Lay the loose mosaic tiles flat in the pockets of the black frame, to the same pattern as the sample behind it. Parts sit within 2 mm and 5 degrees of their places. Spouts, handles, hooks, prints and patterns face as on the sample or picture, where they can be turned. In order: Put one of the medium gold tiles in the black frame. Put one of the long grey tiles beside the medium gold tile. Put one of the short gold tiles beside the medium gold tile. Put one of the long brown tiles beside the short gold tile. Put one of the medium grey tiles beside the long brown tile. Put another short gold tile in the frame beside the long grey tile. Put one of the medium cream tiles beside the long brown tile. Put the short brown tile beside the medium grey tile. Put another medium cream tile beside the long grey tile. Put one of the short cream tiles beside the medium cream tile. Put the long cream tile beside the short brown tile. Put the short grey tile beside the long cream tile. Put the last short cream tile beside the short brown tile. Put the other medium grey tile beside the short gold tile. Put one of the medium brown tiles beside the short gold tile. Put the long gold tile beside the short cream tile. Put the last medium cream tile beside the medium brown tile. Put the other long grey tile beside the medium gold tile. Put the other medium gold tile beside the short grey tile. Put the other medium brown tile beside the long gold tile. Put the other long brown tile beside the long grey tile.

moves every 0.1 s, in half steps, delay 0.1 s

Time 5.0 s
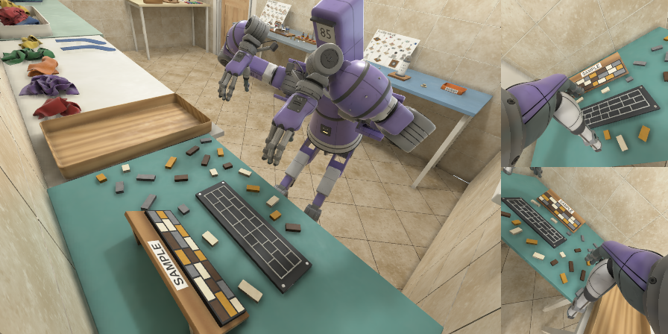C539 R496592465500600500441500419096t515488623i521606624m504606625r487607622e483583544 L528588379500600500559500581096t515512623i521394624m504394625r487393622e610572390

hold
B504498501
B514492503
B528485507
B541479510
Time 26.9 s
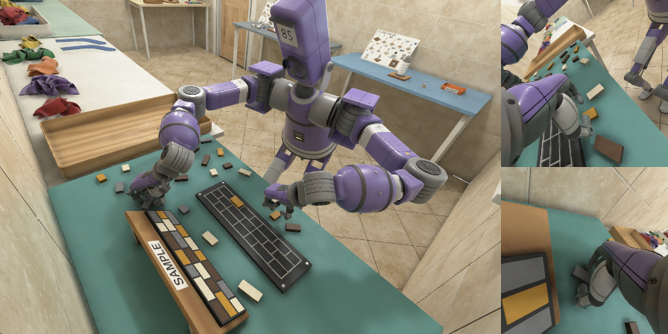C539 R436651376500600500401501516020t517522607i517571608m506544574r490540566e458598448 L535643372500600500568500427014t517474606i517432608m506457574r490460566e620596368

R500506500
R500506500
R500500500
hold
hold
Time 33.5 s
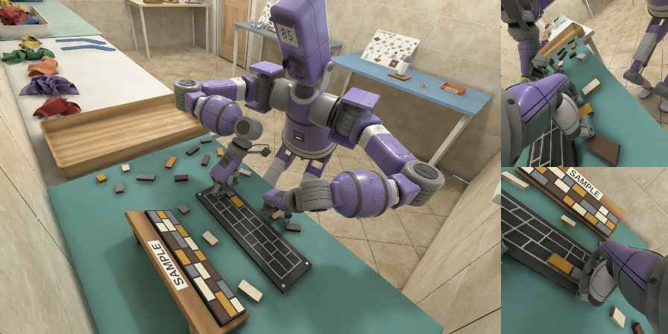C539 R495645391507599507426510433009t517530607i519562608m506545563r490543556e453595455 L535649372500600500568500427014t517474606i517433608m506457574r490460566e620599368

R501502496t500501499i500498499 Lt500497500i500505500
R501502498t500499500i500501500 Lt500498500i500505500
Rt500498500 Lt500502499i500501499
Rt500497500i500503500 Lt500499499i501503498m500500498r500500498
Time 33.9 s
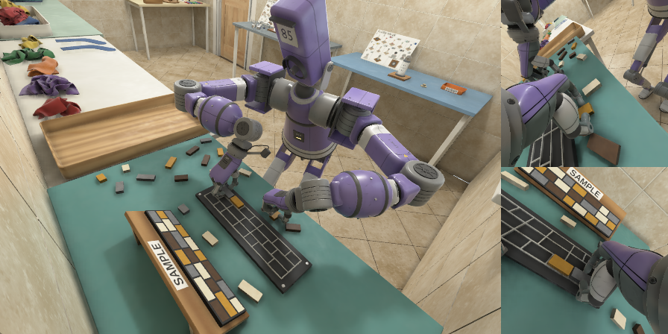C539 R495645390507599507426510433009t517529607i518562608m506545563r490543556e453595454 L535649372500600500568500427008t517470607i518437608m506457574r490460566e620599368

Rt500497500i500505500m500500501r500499501 Lt500496498i501505497m500500497r500500497
Ri499505500m500499505r500498505 Li501504498m500500497r500500497
Rt500499499m500498507r500497506 Lt501494498i501507498m500500497r500500497
Rm500499507r500498506 Lm500500497r500500497
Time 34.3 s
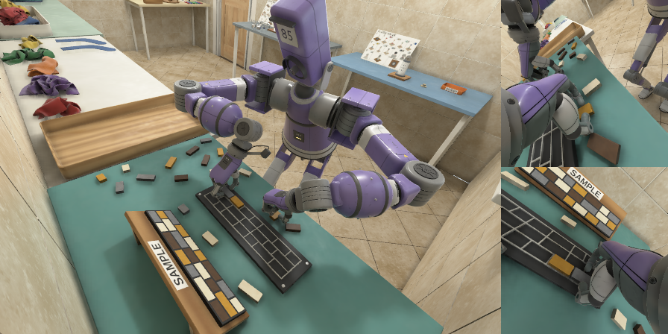C539 R495646390507599507426510433015t517526607i518567608m506544565r490542558e454595454 L535649372500600500568500427008t518470606i518437608m506457571r490459563e620599368

R500498500m500500506r500499505 L500500500i501507497m500500497
R500490500i500500499 L500492500m500500497r500499497
R499480502r500500502 L500482500500498500500
R493472510500506500500m500500501 L498470499498494499500t500494497m500500497r500499497
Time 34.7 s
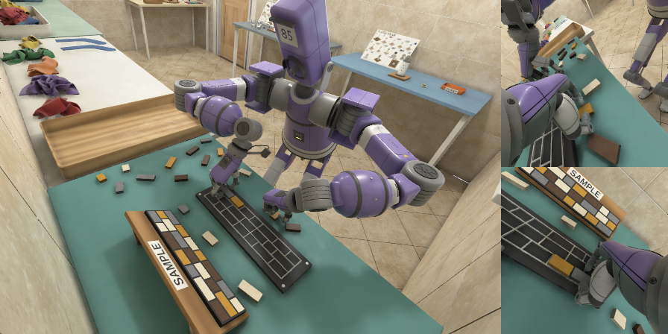C539 R495645390507599507426510433015t517526606i517568608m506543573r490540565e454595454 L535648372500600500568500427008t518470607i518438608m506457568r490459560e620599368

R485470522497512501500r500500501 L495464497498486499500
R475480536499522502500 L492456494498476499500
R467494548499530502500e485480529 L490458493498470499500m500499498r500499499e511472505
R466500554499534502500e485462536 L488470492498466499500
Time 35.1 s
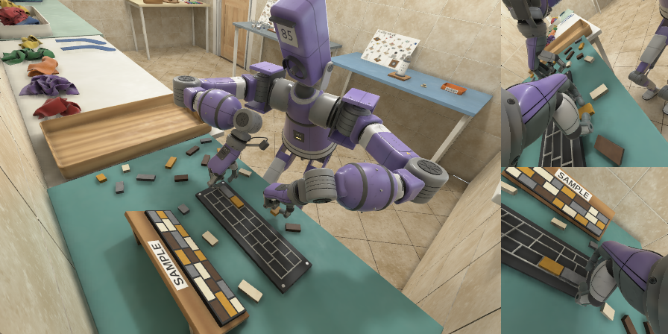C539 R492640394508600506421509440015t517526606i518568607m506543574r490540566e452592457 L534641372501600500575499434008t518470607i518438608m506457565r490458557e621596368

R463500557498536503500e487456537 L488482492498462499500
R461500558501536503500e490456539 L487494494499462497500
R461500558501536503500e493456539 L487498491499462497500
R461500558501538503500e493464539 L487500491498462499500
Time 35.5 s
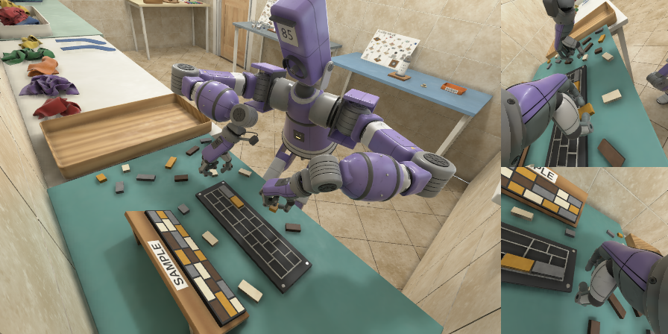C539 R484640406507600502408507462015t517526606i518568607m506543574r490540566e449584466 L532636370503600499590497456008t518470607i518438608m506456563r490457556e623591369

R461498558501538503500e494476537 L487500491498460499500
R461498558501536503500e496478538 L486500493499462497500
R461500558501536503500e496484538 L486500493499462497500
R461500558502536504500e492492540 L488498492498462499500
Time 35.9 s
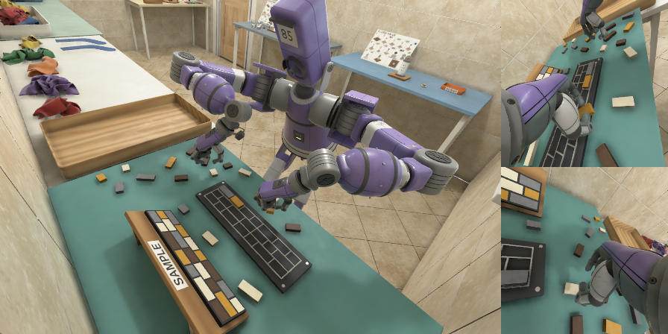C539 R476640418505600500401505489015t517526606i517568607m506543574r490540566e447578475 L529637368505600499598495483008t518470607i518438608m506456563r490457556e623589369

R462500556502536504500 L488500492499462497500
R463500557502538504500 L487500491501462498500
R461500558501538503500 L487500491501462498500
R461500558501536503500 L488500492499462497500
